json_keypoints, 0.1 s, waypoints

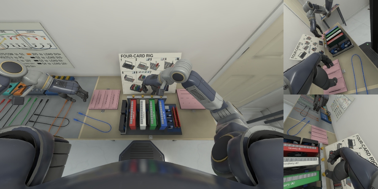R 412 -43 190, 0 -1 -100, 55 84 -1, 24, tips 15 27 124, 23 66 125, 6 66 126, -10 41 65, -21 40 59. L 351 333 208, 0 0 -100, -18 98 0, 39, tips 15 -20 124, 23 -73 125, 7 -74 125, -10 -40 66, -21 -39 59. Base. Head 0 57. Camera 102 1 646, 54 0 -84, 0 -100 0
{"right": {"points": [412.9, -41.8, 310.2, 400.1, -61.2, 190.4, 424.5, -24.1, 190.0], "thumb": [15.4, 27.1, 124.4], "index": [23.2, 66.3, 124.9], "middle": [6.0, 66.4, 125.8], "ring": [-10.1, 40.9, 65.5], "little": [-21.2, 39.7, 58.9]}, "left": {"points": [350.2, 333.1, 328.3, 345.4, 362.1, 208.3, 355.7, 304.1, 208.3], "thumb": [14.9, -19.6, 124.2], "index": [23.3, -73.4, 125.5], "middle": [6.6, -73.7, 124.9], "ring": [-9.9, -39.8, 66.1], "little": [-21.3, -38.6, 59.5]}, "base": [0.0, 0.0, 0.000], "head": [-0.001, 0.999]}

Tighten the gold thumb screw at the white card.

{"right": {"points": [413.0, -36.8, 311.7, 403.4, -57.6, 191.9, 421.4, -17.9, 191.5], "thumb": [15.3, 27.2, 124.4], "index": [23.8, 65.8, 125.3], "middle": [5.9, 66.5, 125.8], "ring": [-10.1, 40.9, 65.8], "little": [-21.3, 38.7, 59.9]}, "left": {"points": [349.5, 332.6, 328.7, 344.7, 361.5, 208.7, 354.9, 303.8, 208.7], "thumb": [14.8, -19.8, 124.1], "middle": [6.6, -73.5, 124.9], "ring": [-9.9, -39.7, 66.2], "little": [-20.5, -39.2, 59.8]}, "base": [0.1, 0.0, -0.001], "head": [-0.003, 0.998]}
